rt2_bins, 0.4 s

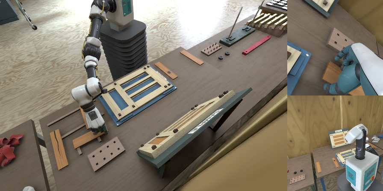R 496 -693 858, 0 0 -100, 93 -36 0, 43, tips 15 7 124, 15 87 126, 6 44 75, -10 40 66, -21 39 59. Base. Camera 913 -788 1560, -43 44 -79, 77 63 -6

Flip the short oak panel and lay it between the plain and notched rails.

0 128 128 118 128 128 128 140 128 128 128 128 128 128 128 128 128 128 128 128 128 128 128 128 128 128
